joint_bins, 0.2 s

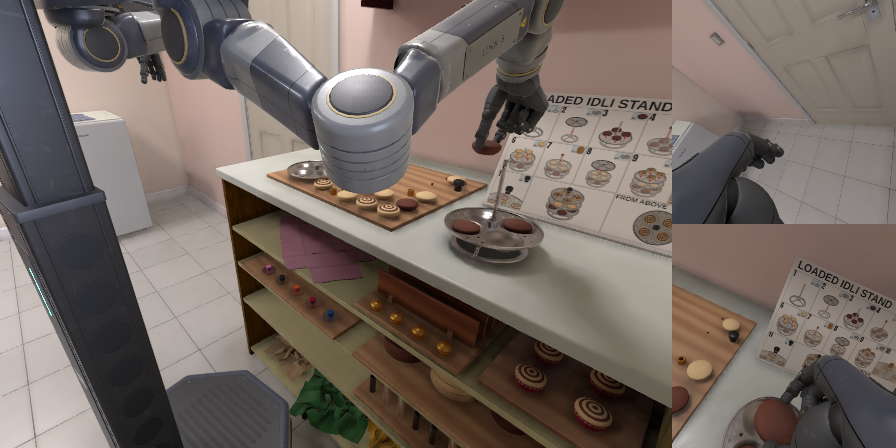R joints 94 74 -63 85 85 -80 3, 427 -513 1088, 1 27 -96, 97 -22 -5, 27, tips 15 17 124, 14 73 125, 7 44 66, -10 42 59, -21 41 53. L joints -1 103 71 111 -73 -93 -72, 335 504 1166, 0 0 -100, -79 -61 0, 96, tips 15 12 123, 21 -106 124, 4 -106 125, -13 -107 122, -28 -104 102. Torso joints 632. Base. Camera -237 -687 1230, 70 56 -44, 62 -78 -1

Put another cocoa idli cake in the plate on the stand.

135 132 132 111 130 124 120 31 128 128 128 128 128 128 128 128 128 128 128 128 128 128 128 128 128 128 128 128 128 128 255 128 128 128 128 128 128 128 128 128 128 128 128 128 128 128 128 128 128 128
